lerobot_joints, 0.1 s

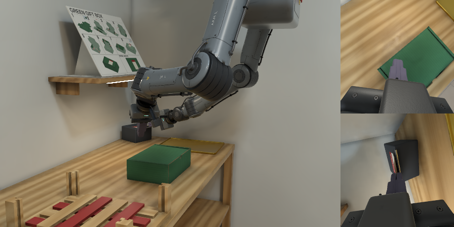R joints 8 0 14 56 4 5 90, 603 -388 901, 88 -28 -37, -35 11 -93, 0. L joints 2 29 -32 104 -40 -42 34, 417 87 969, 38 -43 -82, -75 -66 0, 0. Torso joints 656. Base. Camera -169 1205 1241, 38 -91 -16, -92 -39 1
{"right_j1.pos": 8.1, "right_j2.pos": 0.1, "right_j3.pos": 14.4, "right_j4.pos": 55.7, "right_j5.pos": 3.8, "right_j6.pos": 4.6, "right_j7.pos": 89.7, "right_grip.pos": 0, "left_j1.pos": 1.6, "left_j2.pos": 29.3, "left_j3.pos": -32.2, "left_j4.pos": 104.2, "left_j5.pos": -39.8, "left_j6.pos": -42.4, "left_j7.pos": 34.3, "left_grip.pos": 0, "t1.pos": 655.7, "forward.pos": 0.0, "left.pos": 0.0, "turn_left.pos": 0.0}

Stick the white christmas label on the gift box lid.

{"right_j1.pos": 0.9, "right_j2.pos": -1.3, "right_j3.pos": 13.1, "right_j4.pos": 66.4, "right_j5.pos": 4.8, "right_j6.pos": 1.1, "right_j7.pos": 90.4, "right_grip.pos": 0, "left_j1.pos": 1.6, "left_j2.pos": 29.3, "left_j3.pos": -32.2, "left_j4.pos": 104.2, "left_j5.pos": -39.7, "left_j6.pos": -42.4, "left_j7.pos": 34.2, "left_grip.pos": 0, "t1.pos": 655.8, "forward.pos": -0.1, "left.pos": 0.1, "turn_left.pos": 0.0}
